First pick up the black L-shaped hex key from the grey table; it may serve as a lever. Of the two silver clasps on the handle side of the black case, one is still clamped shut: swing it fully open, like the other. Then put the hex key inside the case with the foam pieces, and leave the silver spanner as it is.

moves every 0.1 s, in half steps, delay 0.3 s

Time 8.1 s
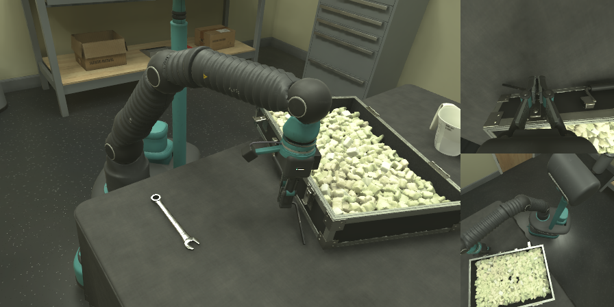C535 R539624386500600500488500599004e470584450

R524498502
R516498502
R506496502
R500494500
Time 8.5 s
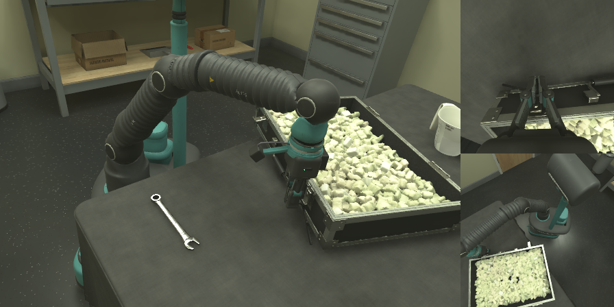C535 R544625387500600500489500599004e473587449

R500492500
R498492500
R496492500
R494492498
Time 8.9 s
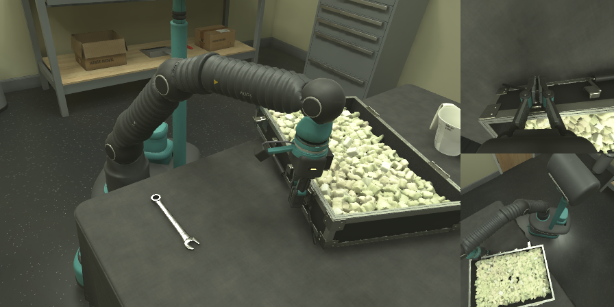C535 R545624387499600500489500599004e475588448

R492492498
R488492498
R488490500
R488490500
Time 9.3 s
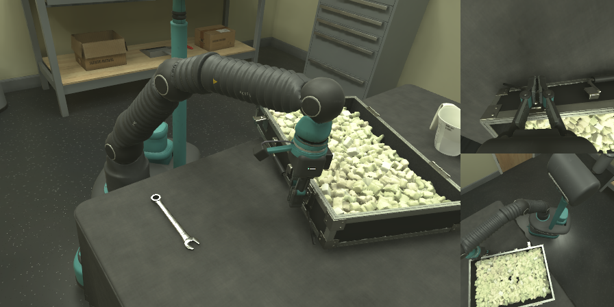C535 R545624387499600500489500599004e474588448

R486488500
R484488498
R486490496
R488490498
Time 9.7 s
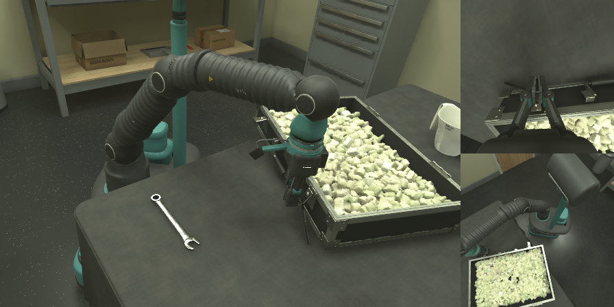C535 R542622386500600500489500599004e473587449

R490488498
R492486498
R496484500
R498488500
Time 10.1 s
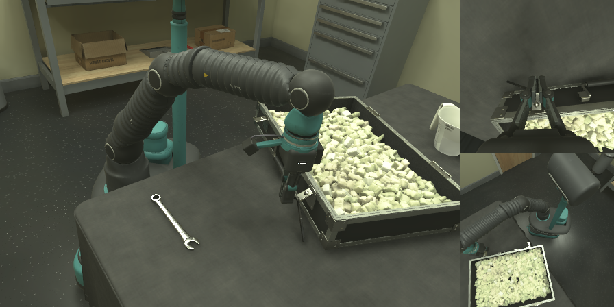C535 R539620386500600500489500599004e471586449

R500492500
hold
hold
R486496498
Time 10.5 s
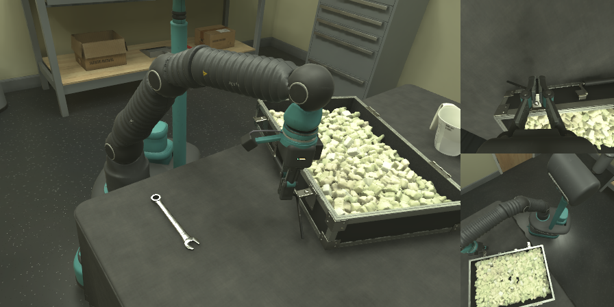C535 R538618385500600500489500599004e471586449

R474494493498500498500
R466486489496494496500
R470472489494486494500
R484444490488472492500
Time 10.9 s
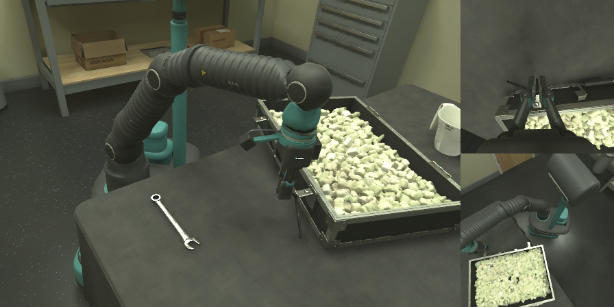C535 R536617385500600500489500599004e470585449

R502424490482458488500
R522428498480448488500
R538444507480446490500
R556462513480446494500
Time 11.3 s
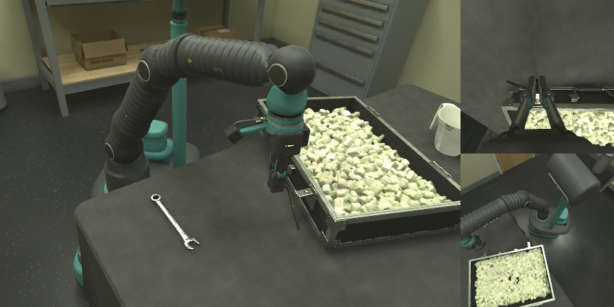C535 R532609383506600494474507596004e465582451

R566476519482444496500
R578488524482444496500
R584494526482444496500
R586502526484444500500
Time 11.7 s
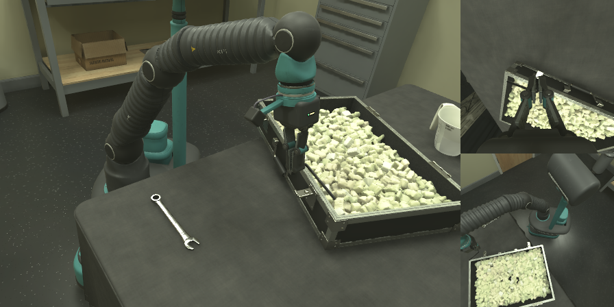C535 R539598384515598485444521580004e467582452

R584514526486444504500
R572536521490444508500
R556556519494448514500
R534578511500460516500
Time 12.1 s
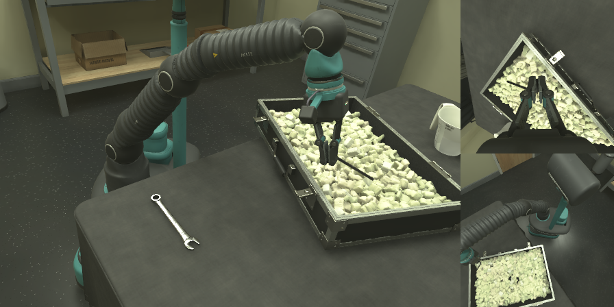C535 R559597390524595481414530542004e476587452

R516592506506474516500
R502584500506486512500
R500568500504494508500
R498546502504500504500
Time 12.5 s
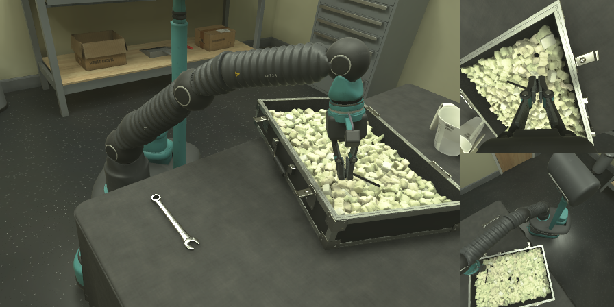C535 R570611393520597486403521509004e485595450

R498532502
R498514500500500502500
hold
R500502500500500502500
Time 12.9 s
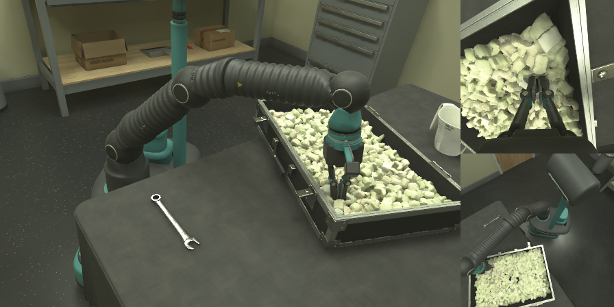C535 R570624393515598490401516506004e484594451

hold
hold
hold
hold
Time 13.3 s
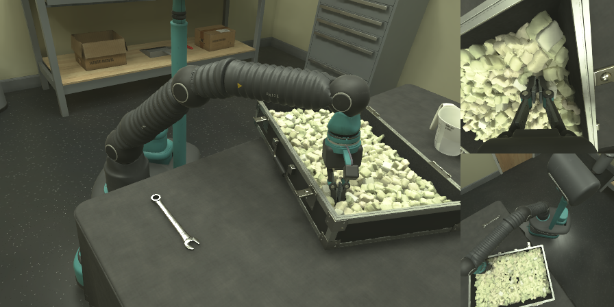C535 R570625393515598490401515506004e484593451

hold
hold
hold
hold
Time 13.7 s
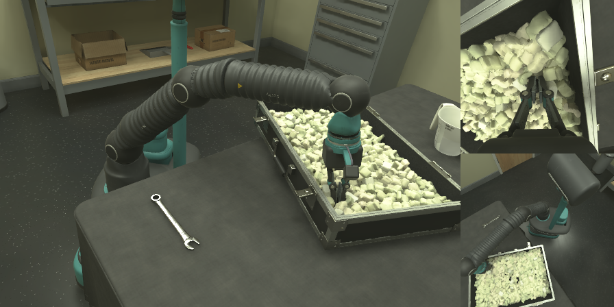C535 R570626393514598490401515506004e484593451

hold
hold
hold
hold
